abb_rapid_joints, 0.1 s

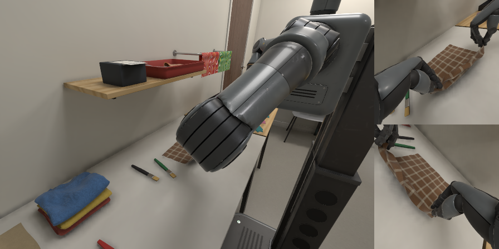R joints 69 70 -127 121 -9 -31 113, 392 -158 850, -15 6 -99, 92 36 -12, 0, tips 14 39 124, 24 51 125, 6 52 126, -13 48 121. L joints 24 67 -80 127 0 -39 87, 378 84 873, -12 -25 -96, -95 32 4, 0, tips 11 -53 119, 23 -39 119, 6 -59 130, -13 -48 121. Torso joints 766. Base. Camera 85 688 1317, 46 -77 -43, -85 -52 2
T_ROB_R: MoveAbsJ [68.9,70.2,-127.4,121.1,-9.2,-31.2,113.4], vmax, fine, tool0;
T_ROB_R: g_MoveTo 0.0;
T_ROB_R: Set_thumb [14.4,39.2,124.5];
T_ROB_R: Set_index [23.8,50.6,124.8];
T_ROB_R: Set_middle [5.6,52.4,126.4];
T_ROB_R: Set_ring [-12.6,47.9,121.1];
T_ROB_L: MoveAbsJ [24.0,66.9,-80.0,127.0,0.2,-39.2,86.6], vmax, fine, tool0;
T_ROB_L: g_MoveTo 0.0;
T_ROB_L: Set_thumb [11.4,-53.1,118.7];
T_ROB_L: Set_index [22.8,-39.0,119.1];
T_ROB_L: Set_middle [5.6,-58.7,129.5];
T_ROB_L: Set_ring [-12.6,-47.9,121.2];
Set_torso [765.8];
Set_base [0.0,0.0,0.0];

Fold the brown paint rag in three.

T_ROB_R: MoveAbsJ [72.6,67.7,-128.7,119.7,1.3,-28.5,107.9], vmax, fine, tool0;
T_ROB_R: Set_thumb [19.4,64.4,114.6];
T_ROB_R: Set_index [22.8,36.4,118.9];
T_ROB_R: Set_middle [5.6,42.4,121.2];
T_ROB_R: Set_ring [-13.1,48.3,121.1];
T_ROB_L: MoveAbsJ [30.0,67.2,-82.4,125.1,10.9,-36.6,83.5], vmax, fine, tool0;
T_ROB_L: Set_thumb [18.3,-60.7,115.4];
T_ROB_L: Set_index [22.8,-40.3,119.9];
T_ROB_L: Set_middle [5.6,-40.4,120.4];
T_ROB_L: Set_ring [-13.0,-47.8,121.2];
Set_torso [767.1];
Set_base [0.1,0.0,0.0];
